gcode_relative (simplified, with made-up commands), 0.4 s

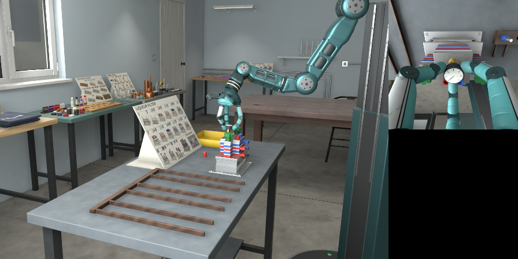R 533 -131 984, 0 0 -100, -93 -38 0, 30, tips 0 -22 152, 20 12 152, -21 12 152. Base. Camera 1077 1317 1316, -25 -94 -22, -97 26 1

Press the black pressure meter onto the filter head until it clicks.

G91 G1 X0.0 Y0.0 Z0.0 A0.0 B0.0 C0.0 S35.1
M100 (thumb) 0.0 -10.1 2.5
M100 (index) 12.2 6.5 4.3
M100 (middle) -12.2 6.5 4.2
